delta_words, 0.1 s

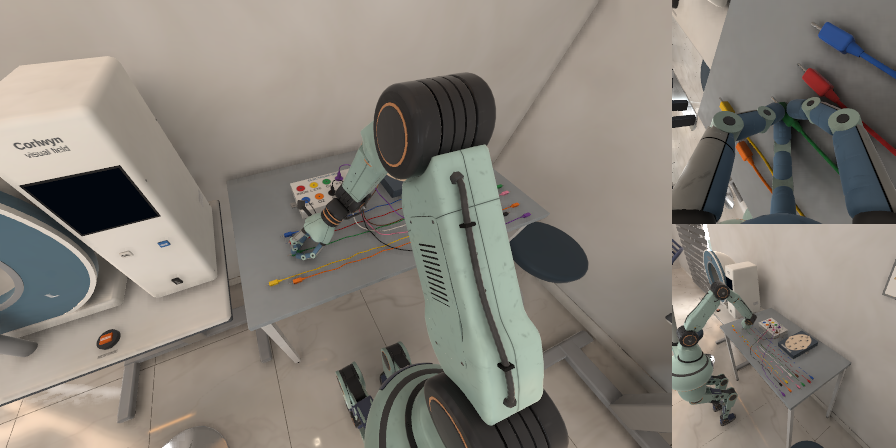R -120 613 373, -66 71 -25, 66 70 27, 6, tips 0 -8 146, 12 5 146, -12 5 146. Base. Head -22 52. Camera 629, 0 79 62, 100 0 0

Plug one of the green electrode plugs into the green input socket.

R right 1 up 6 tipaway 0 close 6t500505498i491497496m509497496 B500500500
